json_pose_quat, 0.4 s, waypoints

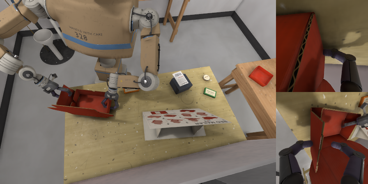R 371 -150 124, 12 52 -84, -16 85 50, 47, tips 0 -32 130, 0 31 131. L 374 100 9, 61 -11 -78, 3 99 -12, 5, tips 0 9 129, 0 -12 127. Base. Camera 595 296 889, -40 -2 -91, -16 99 5
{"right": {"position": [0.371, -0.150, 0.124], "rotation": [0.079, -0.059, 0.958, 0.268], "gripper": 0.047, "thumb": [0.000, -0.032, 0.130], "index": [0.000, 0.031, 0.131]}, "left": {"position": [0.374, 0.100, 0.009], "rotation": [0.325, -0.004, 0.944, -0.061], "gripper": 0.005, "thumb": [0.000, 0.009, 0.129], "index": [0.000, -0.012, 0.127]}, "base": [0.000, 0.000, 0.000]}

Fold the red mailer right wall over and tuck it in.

{"right": {"position": [0.368, -0.087, 0.131], "rotation": [0.087, -0.068, 0.942, 0.318], "gripper": 0.045, "thumb": [0.000, -0.031, 0.130], "index": [0.000, 0.032, 0.131]}, "left": {"position": [0.372, 0.100, 0.003], "rotation": [0.324, -0.001, 0.944, -0.056], "gripper": 0.000, "thumb": [0.000, -0.007, 0.117], "index": [0.000, 0.012, 0.113]}}
